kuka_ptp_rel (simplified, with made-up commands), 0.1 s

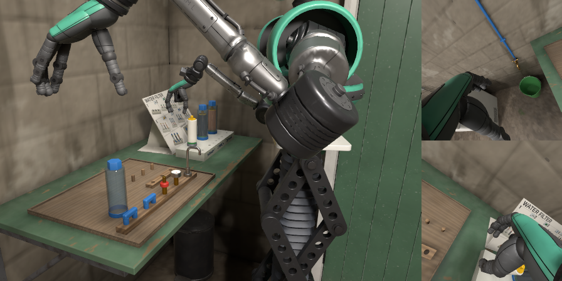R joints 0 28 16 125 19 -94 22, 415 -386 251, 0 0 -100, 92 -40 0, 52, tips 15 13 124, 24 80 125, 7 81 126, -10 40 66, -22 39 59. L joints 21 70 16 112 71 -96 15, 418 426 462, 0 0 -100, -100 0 0, 96, tips 15 12 123, 21 -106 124, 4 -106 125, -13 -107 122, -28 -104 102. Torso joints 434. Base. Camera 173 944 542, 7 -95 -30, -100 -8 1

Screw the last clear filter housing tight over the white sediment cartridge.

R: PTP_REL {A1 1.48, A2 -0.25, A3 -3.29, A4 0.04, A5 0.14, A6 0.09, A7 -0.65}
R: GRIP(52.2)
